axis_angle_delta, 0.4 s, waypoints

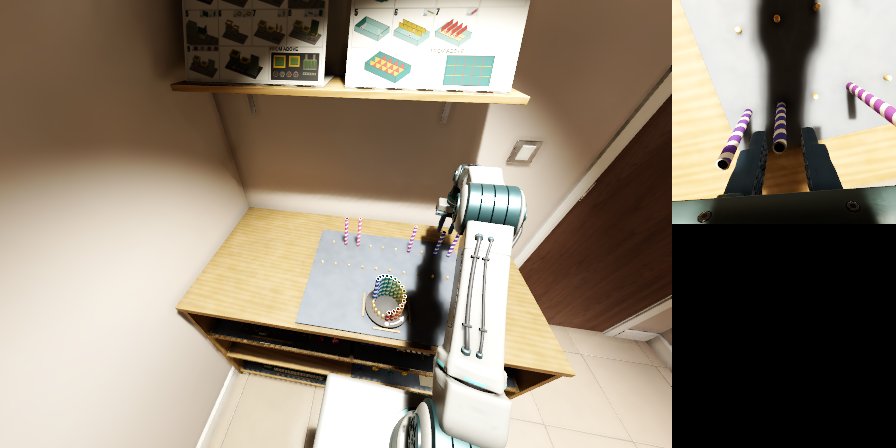R 699 -115 971, 0 0 -100, 14 99 0, 28. Base. Camera 6 167 1549, 73 15 -66, 20 -98 0

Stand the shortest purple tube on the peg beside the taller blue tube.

position: 1.2 -0.8 -0.6; rotation: -0.34 -0.44 0.83 0.3
base: 0.0 0.0 0.0
